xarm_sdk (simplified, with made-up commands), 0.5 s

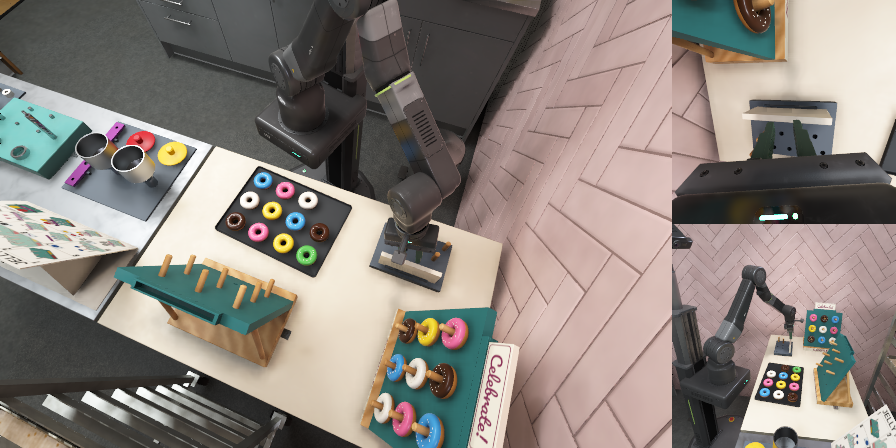R 287 536 130, 4 23 -97, 34 -92 -21, 26. Base. Camera 597 552 888, -32 -26 -91, -60 80 -1
arm.set_servo_cartesian([287.2, 536.5, 129.6, -168.0, -6.9, 18.7])
arm.set_gripper_position(199)
base.move(0.0, 0.0, 0.0)

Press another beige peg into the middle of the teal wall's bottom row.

arm.set_servo_cartesian([214.1, 589.4, 103.7, -179.7, 0.1, 15.6])
base.move(0.2, 0.0, 0.0)
